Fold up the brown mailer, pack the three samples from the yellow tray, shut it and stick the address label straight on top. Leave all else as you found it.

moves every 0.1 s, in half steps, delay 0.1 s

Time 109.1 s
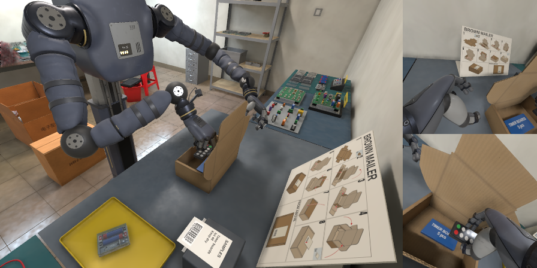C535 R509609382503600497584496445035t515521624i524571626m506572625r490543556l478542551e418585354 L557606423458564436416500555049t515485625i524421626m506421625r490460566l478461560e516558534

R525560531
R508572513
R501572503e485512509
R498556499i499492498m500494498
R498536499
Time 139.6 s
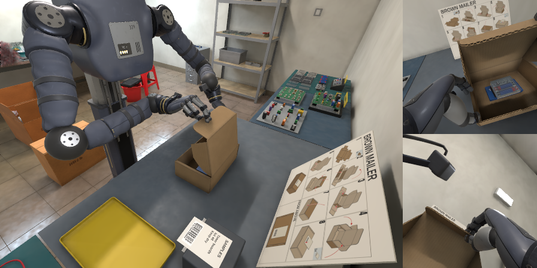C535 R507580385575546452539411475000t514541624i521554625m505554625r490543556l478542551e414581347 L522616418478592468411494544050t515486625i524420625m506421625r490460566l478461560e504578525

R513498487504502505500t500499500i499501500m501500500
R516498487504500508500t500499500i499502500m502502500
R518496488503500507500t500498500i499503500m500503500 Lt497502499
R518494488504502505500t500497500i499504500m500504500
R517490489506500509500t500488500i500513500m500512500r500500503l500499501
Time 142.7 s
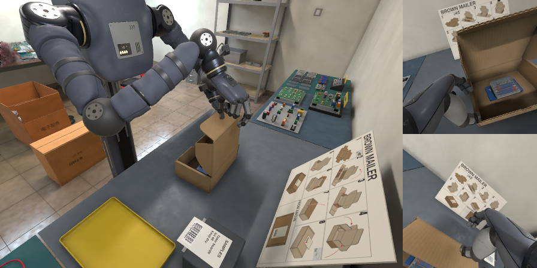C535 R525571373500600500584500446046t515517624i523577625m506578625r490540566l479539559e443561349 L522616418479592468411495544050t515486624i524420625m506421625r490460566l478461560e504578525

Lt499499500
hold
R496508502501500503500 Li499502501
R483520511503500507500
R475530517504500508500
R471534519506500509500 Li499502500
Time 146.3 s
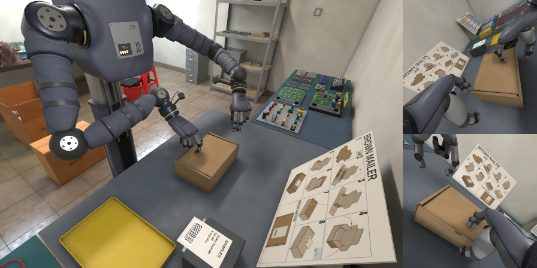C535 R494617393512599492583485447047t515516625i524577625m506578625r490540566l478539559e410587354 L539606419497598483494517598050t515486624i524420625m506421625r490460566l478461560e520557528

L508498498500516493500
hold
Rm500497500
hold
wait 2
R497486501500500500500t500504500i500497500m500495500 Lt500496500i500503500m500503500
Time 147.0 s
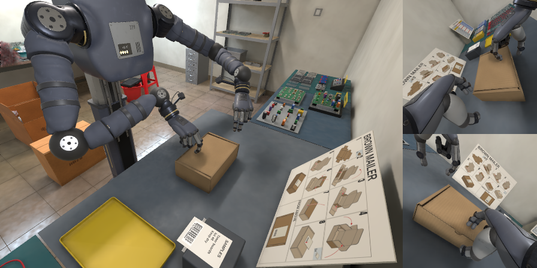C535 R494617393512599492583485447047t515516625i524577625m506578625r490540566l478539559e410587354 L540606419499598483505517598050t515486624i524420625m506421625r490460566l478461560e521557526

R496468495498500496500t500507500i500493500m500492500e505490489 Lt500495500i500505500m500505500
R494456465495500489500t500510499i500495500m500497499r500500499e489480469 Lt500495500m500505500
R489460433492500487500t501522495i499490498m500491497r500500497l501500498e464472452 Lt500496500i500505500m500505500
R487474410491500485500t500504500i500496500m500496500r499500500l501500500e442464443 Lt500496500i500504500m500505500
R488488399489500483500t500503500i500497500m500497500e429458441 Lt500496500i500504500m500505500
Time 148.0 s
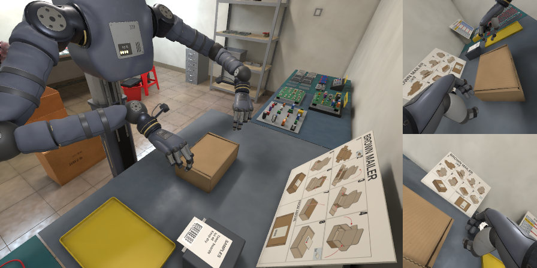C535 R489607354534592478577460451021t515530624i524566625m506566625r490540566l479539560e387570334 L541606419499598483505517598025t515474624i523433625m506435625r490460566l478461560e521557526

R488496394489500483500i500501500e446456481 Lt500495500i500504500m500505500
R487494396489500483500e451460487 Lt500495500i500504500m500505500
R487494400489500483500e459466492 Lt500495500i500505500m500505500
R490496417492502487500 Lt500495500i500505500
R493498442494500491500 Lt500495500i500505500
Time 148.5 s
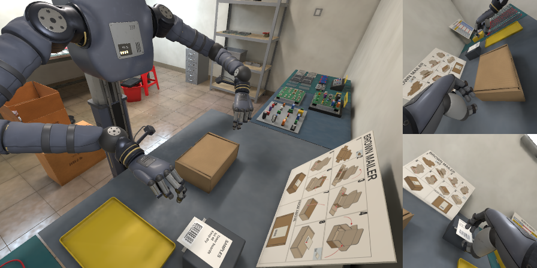C535 R486605325547583470570444456026t515526624i524567625m506567625r490540566l479539560e372558329 L541606419499598483505517598010t515467625i524440625m506443625r490460566l478461560e521557526

R497498469 Lt500497499i500501499m500502499
Lt501490496i499505498m500505497r500499498l501500498
Lt500497499i500501500m500501499r500500499l501500500
Lt500493498i500504499m500503499r500500498l500500499
Lt501489496i499506498m500505498r500500497l500500498
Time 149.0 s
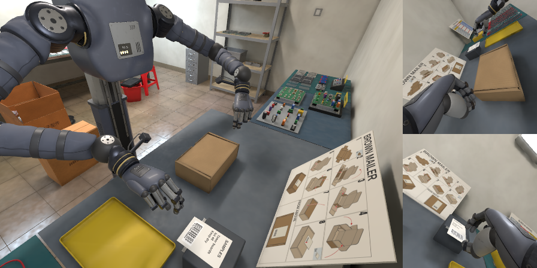C535 R486605319550581468568441457026t515526624i524567625m506567625r490540566l479539560e370556329 L541606419499598483505517598000t516458623i523445625m506447624r490460565l479461559e521557526

Lt501486494i499507497m500507497
Lt501492497i499504499m500503499r500500497l501499497
R499498502 Lt500502501i500500501m500499501r500500497
Lt499507503i500498502m500496502r500499503l500500502
Ll500500502
Lm500497501
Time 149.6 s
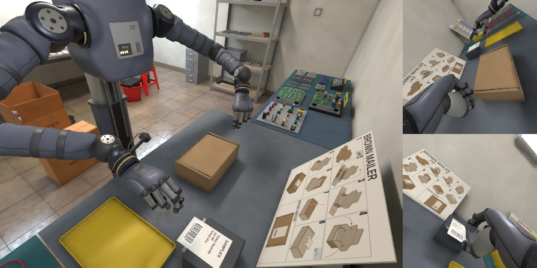C535 R486604320549581468568441457026t515526624i524567625m506567625r490540566l479539560e370556329 L540606419499598483505517598000t516458623i523445625m506447624r490460562l479460556e521557526

Lr500500502l500500502
R500506500498502496500 Lt500501500
R500516500493502488500 Lr500501501
R501528498489500481500
R499540497483500475500
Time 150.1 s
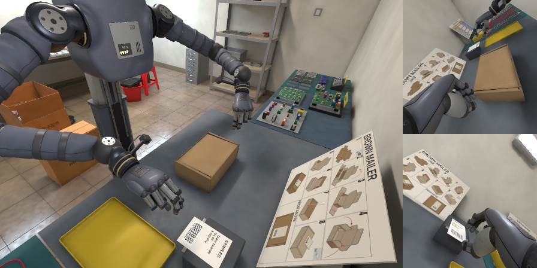C535 R486606319552578466566438458026t515526624i524567625m506567625r490540566l479539560e369559330 L541606419499598483505517598003t515462624i523444626m506444625r490459566l479460559e521557526

R502546497481500471500e507558536
R506550494479500470500e519558537
R518540490483500475500
R530526487491498485500
R538510479496498492500
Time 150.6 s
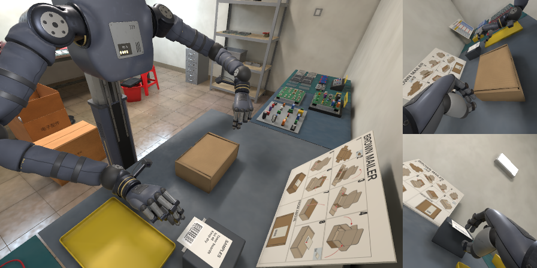C535 R488617317569556455547417469026t515526624i524567625m506567625r490540566l479539560e373573339 L540606419499598483505517598003t515462624i523444626m506444625r490460566l479460559e521557526

R536504478
R525500483
R511498491
hold
hold
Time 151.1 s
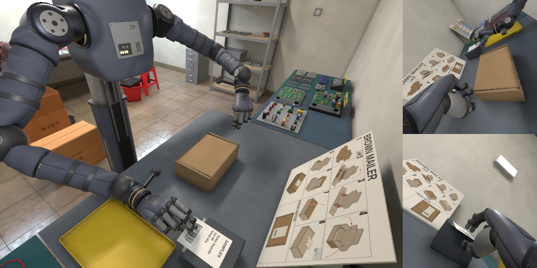C535 R496618312572553455545415471026t515526624i524567625m506567625r490540566l479539560e380576340 L541606419499598483505517598003t515462624i523444626m506444625r490460566l479460559e521557526

hold
Rt500504500i500496500m500495500
hold
Rt500504500i500496500m500495500
Rt500504500i500495500m500495500
Rm500495500
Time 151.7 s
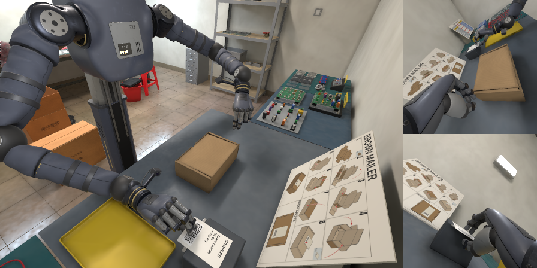C535 R496618312572553455545415471018t515530624i524564625m506562625r490540566l479539560e380576340 L540606419499598483505517598003t515462624i523444626m506444625r490460566l479460559e521557526

Rt500503500i500495500m500494500
Rt500504500i500495500m500494500
Ri500495500m500494500
Rt500504500i500495500m500497500
Rt500504500i500495500m500500499
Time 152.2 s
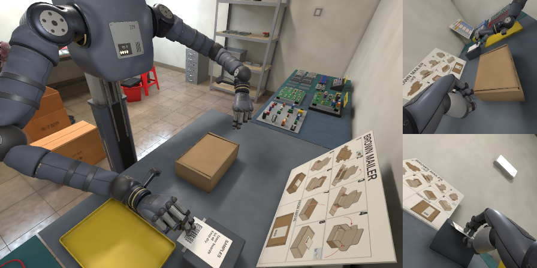C535 R496618312572553455545415471005t515535624i524556625m506555626r490540566l479539560e380576340 L540606419499598483505517598003t515462624i523444626m506444625r490460566l479460559e521557526

Rt500503500i500495500
Rt500503499i499498499m500495498r500500499l500500499
Rt500508497i498496498m499493498r500500497l500500497
Rl501500497
Rt501508497i499497498r500500497
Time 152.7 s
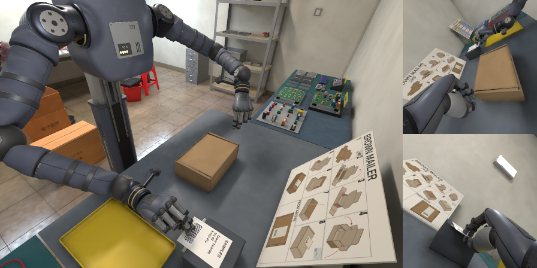C535 R496618312572553455545415471002t515537624i524553626m507553626r490540565l478539559e380576340 L540606419499598483505517598003t515462624i523444626m506444625r490460566l479460559e521557526

Rr500500497l501501497
R500504500
Rr500500497
Rr500501497l500500498
hold
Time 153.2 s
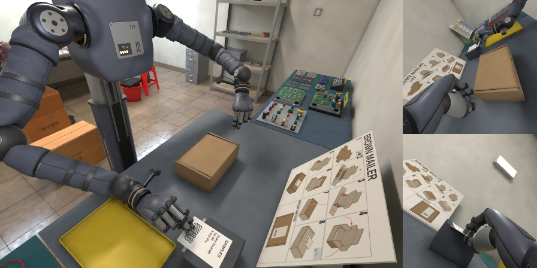C535 R496618313572553454544415472000t515538624i523552625m506553626r490540561l479540555e380576340 L540606419499598483505517598003t515462624i523444626m506444625r490460566l479460559e521557526

Rr500501497l500501498
hold
hold
Ri500498499m500494497r500501499l500501499
R500498500498500499500
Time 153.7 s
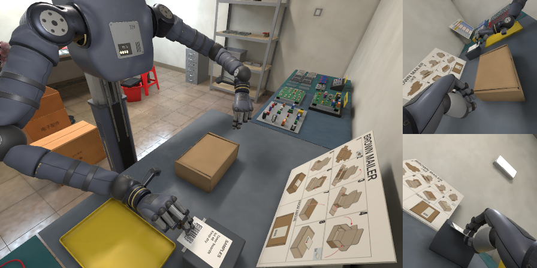C535 R496618313572553454544415472000t515538624i523552625m506553626r490541557l478541552e380576340 L540606419499598483505517598003t515462624i523444626m506444625r490460566l479460559e521557526

R500488500494500494500
R500476500492500487500t500505498r500501499
R500466500491500485500
R500458500491500485500
R500450500491500485500
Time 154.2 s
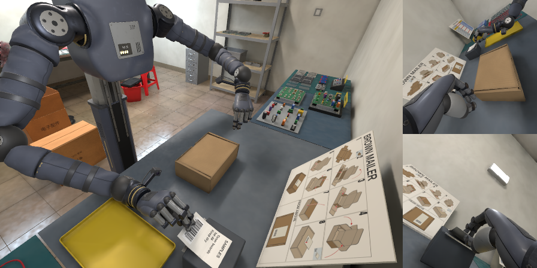C535 R497612312576543451536410477000t515539623i524552624m506551624r490542556l478542551e380577340 L541606418499598483505517598003t515462624i523444626m506444625r490460566l479460559e521557526

R501444506491500485500
R501442513493500488500
R504452538496500492500
R506474574
R507490598498500499500
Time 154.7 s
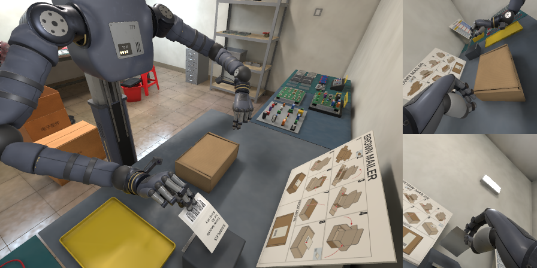C535 R497598319580532449527405483000t515539623i524552624m506550624r490542556l478542551e378575339 L541606418499598483505517598003t515462624i523444626m506444625r490460566l479460559e521557526

R507496605e510532528
R509500606e515534532
R510502605e516538537
R508500604e517538543
R508498604e520538546
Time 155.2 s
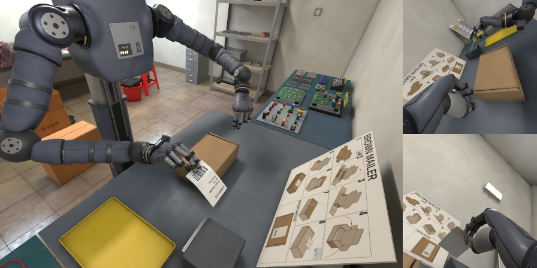C535 R499597347580531449526405483000t515539623i524552624m506550624r490542556l478542551e381584348 L541606418499598483505517598003t515462624i523444626m506444625r490460566l479460559e521557526

R507498605e524538551
R507500605e523536556
R509500606e525534560
R510500605e529532562
R507500591e525528557
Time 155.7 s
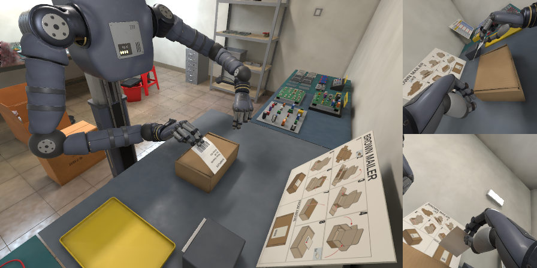C535 R502597377580531449526405483000t515539623i524552624m506550624r490542556l478542551e387595363 L541606419499598483505517598003t515462624i523444626m506444625r490460566l479460559e521557526

R504498570e519520544
R503500543500500500500
R501500517
hold
R500500500
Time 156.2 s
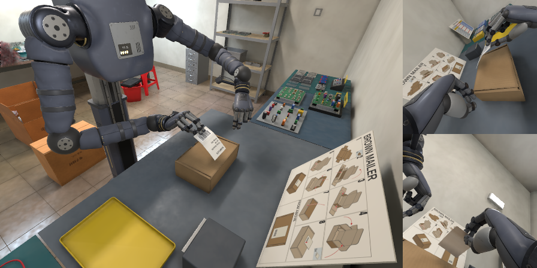C535 R503596390580531448526405484000t515539623i524552624m506550624r490542556l478542551e391599373 L541606419499598483505517598003t515462624i523444626m506444625r490460566l479460559e521557526

hold
R500506500497498501500 L494502491
R499518497495494504500 L484502473
R498528496494494506500 L469502449
R496536495493494503500 L456504428e510518444
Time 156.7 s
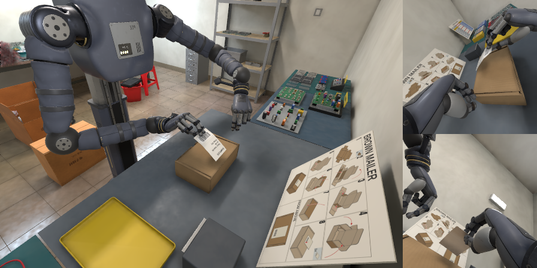C535 R503599390581531450528405487000t515539623i524552624m506550624r490542556l478542551e391599372 L538607415499598483505518598003t515462624i523444626m506444625r490460566l479460559e521558524

R497538498497496505500 L451506418
R496532502504498512500 L451506415
R495528504511500519500 L447506417
R493522503515500522500 L449506418
R492520504515500524500 L457512431
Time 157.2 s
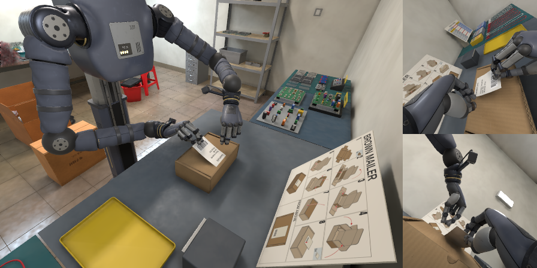C535 R501609390578542453539409484000t515539623i524552624m506550624r490542556l478542551e388599371 L524608392499598483505517598003t515462624i523444626m506444625r490460566l479460559e522565505

R492522504515500524500 L471524452
R496518502512500518500 L481532471
R501508503506500509500 L488534482
L494526491
L496512495
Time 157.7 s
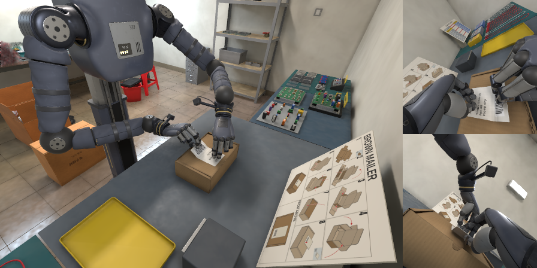C535 R500613391570558458552418476000t515539623i524552624m506550624r490542556l478542551e385599373 L518615381499598482505518598003t515462624i523444626m506444625r490460566l479460559e519570493

hold
R500500500
hold
Rt500502500i500499500m500498499
Rt499500500i500499500m500500501 Lt502499500
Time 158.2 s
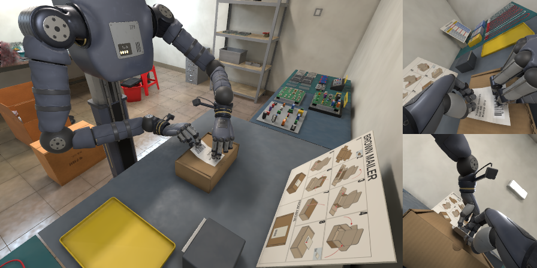C535 R500613392570557458552418476000t515539623i524552624m506550624r490542556l478542551e385599373 L518615381500598482505518598003t514463624i523444626m506444625r490460566l479460559e519571492

Rt500499500i500502500m500502500
Rt500497500i500503500m500503500
Rt500496500i500505500m500504500
Rt500493500i500507500m500509500r500499502l500499501
Rt500492501i500507501m500509501r500497503l501498505
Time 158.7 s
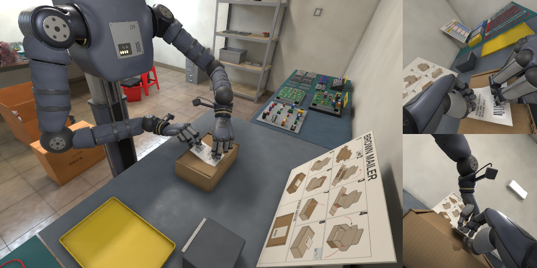C535 R500613392570557458552418476005t515535623i524556624m506554625r490542556l478542551e385599373 L518615381500598482505518598003t514463624i523444626m506444625r490460566l479460559e519571492

Rt500492501r500498506l500499503 Lt502498500
Rt500494501l501498503
Rt499496500i500501500m500501500r500500503l501498503
Ri500501500r500500502
Rr500500502l500500502
